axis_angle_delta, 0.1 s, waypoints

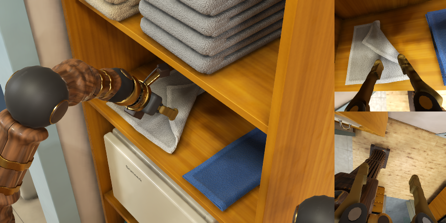R 389 -194 1401, 0 0 -100, 0 -100 0, 100. L 569 358 1318, 64 8 -76, 13 -99 1, 37. Camera 27 -363 2137, 45 58 -68, 77 -63 -4

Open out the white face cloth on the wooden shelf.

right position: 0.0 0.0 0.1; rotation: 0.30 -0.89 -0.34 0.1
left position: 0.9 10.5 1.6; rotation: 0.02 -0.10 0.99 12.0; gripper: 3.7
